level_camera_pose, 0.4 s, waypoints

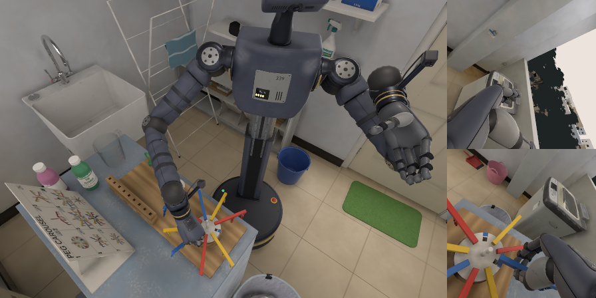R -90 870 334, -15 99 7, 67 16 -73, 6, tips 14 37 124, 24 58 125, 5 59 125, -10 43 56, -22 42 51. L 340 347 297, -68 -4 -73, -68 -34 65, 96, tips 15 12 123, 21 -106 124, 4 -106 125, -13 -107 122, -28 -104 102. Base. Camera 1003, 2 76 65, 100 -2 0
R477717334485599507567516427006t500500500i500500500m500500500r500500500l500500500 L585587324432496427432466565096t500500500i500500500m500500500r500500500l500500500 B500500500

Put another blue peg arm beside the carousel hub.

R477719334484598508567516427000t503522491i498488496m500489495
